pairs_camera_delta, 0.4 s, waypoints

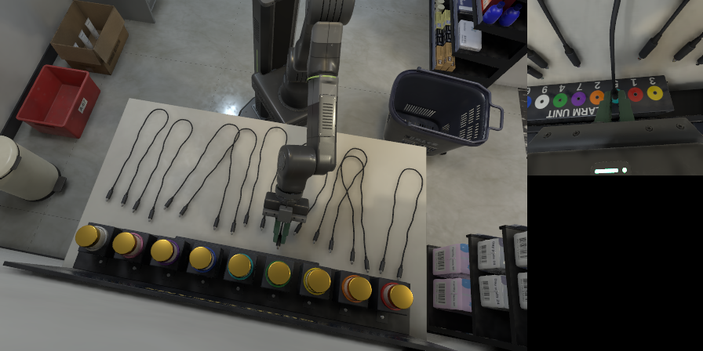R 43 167 815, -14 90 42, 98 18 -5, 10. Base. Camera 882, 1 -35 -94

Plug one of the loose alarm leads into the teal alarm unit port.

position x=-2 y=+14 z=+5 rotation rx=+0.1 ry=+0.4 rz=+0.6 grip=-10 | base forward=+0 left=+0 turn_left=+0.0
